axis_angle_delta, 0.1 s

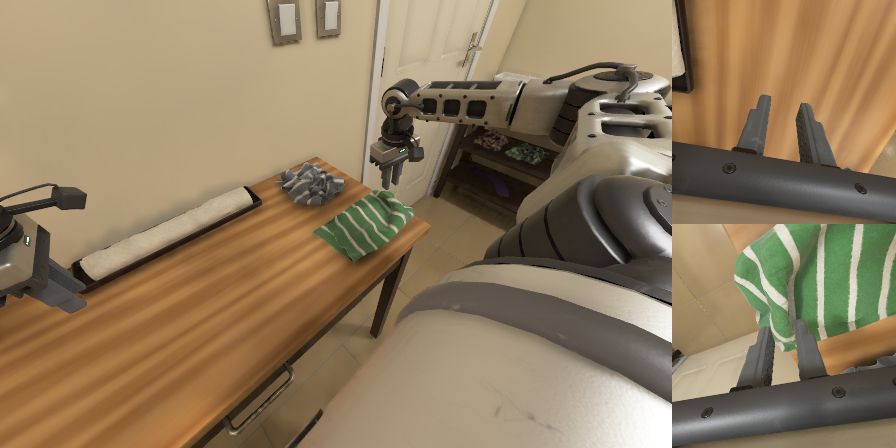R 379 -513 887, -1 -9 -100, 21 97 -9, 21. L 491 116 932, -1 0 -100, -100 7 1, 26. Base. Head -43 46. Camera 99 -55 1258, 51 -48 -72, -68 -73 0

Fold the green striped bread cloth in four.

right position: 0.5 3.5 0.0; rotation: 0.91 -0.09 -0.41 1.4; gripper: 1.9
left position: 0.0 0.0 0.0
base: 0.0 0.0 0.0
head: 0.1 0.0
